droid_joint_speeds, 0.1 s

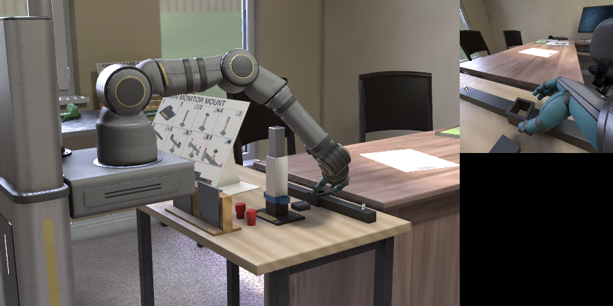R joints 9 77 -20 66 101 59 -72, 611 -35 47, -1 70 -71, 100 2 0, 57, tips 13 4 105, 20 74 106, 5 75 105. Torso joints 587. Base. Camera -488 -1258 514, 53 82 -22, 84 -55 -2

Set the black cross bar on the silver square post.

[-0.06, 0.09, 0.09, 0.00, 0.09, -0.11, -0.10, 0.29, 0.000, 0.000, 0.000, 0.000, 0.000, 0.000, 0.000, 0.000, 0.000, 0.000, 0.000, 0.000, 0.00]
